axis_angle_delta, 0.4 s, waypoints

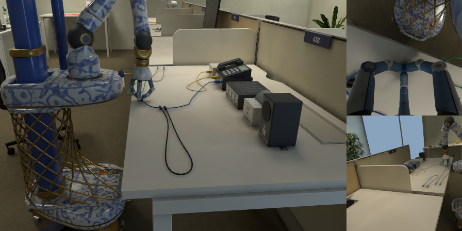R 306 -89 765, -8 2 -100, 15 99 1, 12, tips 0 -15 132, 12 7 132, -12 7 132. Base. Camera 334 -1367 1195, 8 92 -37, 100 -9 0

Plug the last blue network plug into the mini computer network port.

position: 0.9 0.0 -0.5; rotation: 0.43 0.26 -0.87 15.7; gripper: 1.9; thumb: 0.0 -0.1 0.0; index: 0.3 0.2 0.0; middle: -0.3 0.2 0.1
base: 0.0 0.0 0.0
